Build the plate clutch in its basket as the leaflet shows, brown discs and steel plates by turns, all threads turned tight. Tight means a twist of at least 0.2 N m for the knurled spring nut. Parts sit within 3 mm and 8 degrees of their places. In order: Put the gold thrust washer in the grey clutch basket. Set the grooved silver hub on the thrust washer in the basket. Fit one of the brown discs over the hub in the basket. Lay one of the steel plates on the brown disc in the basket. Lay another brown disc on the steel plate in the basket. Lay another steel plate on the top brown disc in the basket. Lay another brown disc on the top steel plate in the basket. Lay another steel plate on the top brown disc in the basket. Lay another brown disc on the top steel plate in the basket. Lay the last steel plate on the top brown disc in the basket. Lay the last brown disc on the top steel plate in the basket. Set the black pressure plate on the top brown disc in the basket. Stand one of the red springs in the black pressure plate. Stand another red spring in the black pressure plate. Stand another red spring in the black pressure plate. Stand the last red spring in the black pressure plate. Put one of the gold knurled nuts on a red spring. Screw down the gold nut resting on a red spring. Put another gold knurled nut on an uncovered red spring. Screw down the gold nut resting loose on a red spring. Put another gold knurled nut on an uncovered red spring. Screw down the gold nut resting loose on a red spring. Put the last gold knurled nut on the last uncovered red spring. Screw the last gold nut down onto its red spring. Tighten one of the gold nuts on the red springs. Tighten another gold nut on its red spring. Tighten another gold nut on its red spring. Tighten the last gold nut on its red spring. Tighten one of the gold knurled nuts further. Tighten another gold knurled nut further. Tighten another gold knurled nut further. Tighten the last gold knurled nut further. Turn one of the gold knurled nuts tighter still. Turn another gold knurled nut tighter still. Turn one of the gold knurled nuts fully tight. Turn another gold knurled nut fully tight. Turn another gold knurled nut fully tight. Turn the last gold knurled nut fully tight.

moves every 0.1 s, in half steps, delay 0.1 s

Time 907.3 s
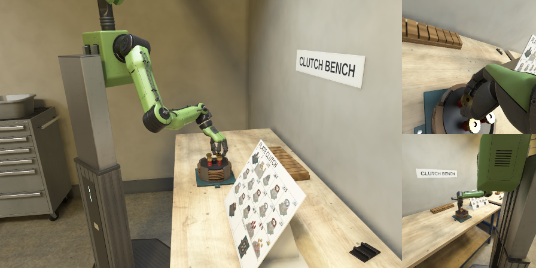C519 R514636572496600503580505441028t515526625i524568625m506570626r490540566e453577525

R498500500500472498500
R499500502500478498500m500499500
R499498502500484498500
hold
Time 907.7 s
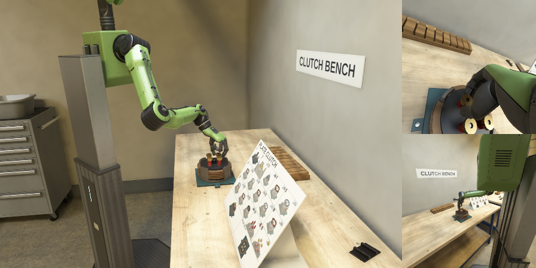C519 R514636572497600502590503457027t515526625i524568625m506568625r490540566e453573520

R500500500500498500500
hold
Rt500506500i500493501m500495500
Ri500490501
Rt500506500i499495500m500495500
